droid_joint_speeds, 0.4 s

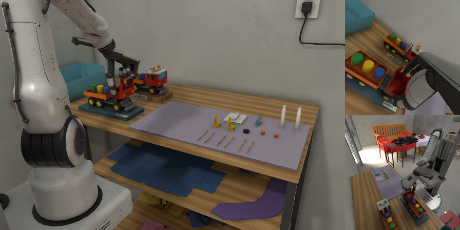R joints -31 -5 121 -41 39 39, 534 233 116, 1 0 -100, 100 5 1, 48, tips 21 19 177, 21 114 178, 9 63 89, -15 61 80, -31 59 72. Torso joints 375. Base. Camera -258 -545 465, 76 51 -40, 55 -84 -3

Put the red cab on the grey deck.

[-0.01, 0.03, 0.01, -0.05, -0.02, 0.09, 0.76, 0.000, 0.000, 0.000, 0.000, 0.000, 0.000, 0.000, 0.000, 0.000, 0.000, 0.000, 0.000, 0.000, 0.000, 0.000, 0.000, 0.000, 0.000, 0.000]
